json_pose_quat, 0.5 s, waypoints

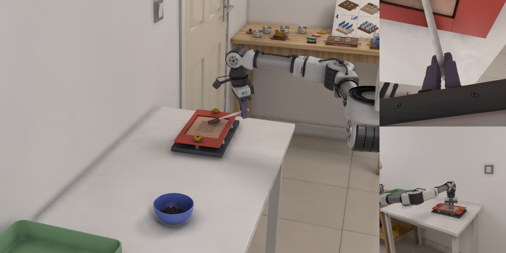R 673 -416 74, -15 -9 -98, 46 -89 1, 8. Base. Camera 276 1358 825, 30 -86 -41, -95 -33 0
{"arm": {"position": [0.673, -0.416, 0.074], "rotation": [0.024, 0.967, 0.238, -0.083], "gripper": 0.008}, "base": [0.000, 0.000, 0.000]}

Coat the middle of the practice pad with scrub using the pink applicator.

{"arm": {"position": [0.671, -0.352, 0.074], "rotation": [0.028, 0.966, 0.235, -0.103], "gripper": 0.000}}
